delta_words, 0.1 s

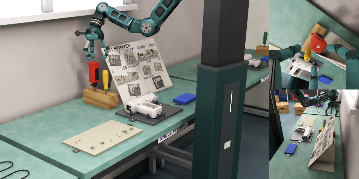R -202 415 1866, 1 100 0, 61 0 79, 73, tips 0 -45 152, 39 23 152, -39 23 152. Base. Camera 674, 0 30 95, 100 0 0

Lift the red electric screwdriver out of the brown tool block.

R left 12 down 6 away 9 tipaway 0 open 1t500500500i501500500m499500500 B500500500
